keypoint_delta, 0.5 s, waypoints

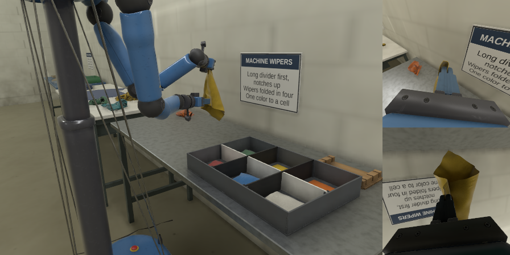R 73 301 1483, 70 15 70, -71 8 70, 2. L 98 125 1541, 33 30 89, 91 14 -39, 2. Base. Camera 512, -1 29 96, 100 5 0

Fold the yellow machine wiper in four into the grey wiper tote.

R500493490499508499506513492 L456503521550502466562513468 B500500500
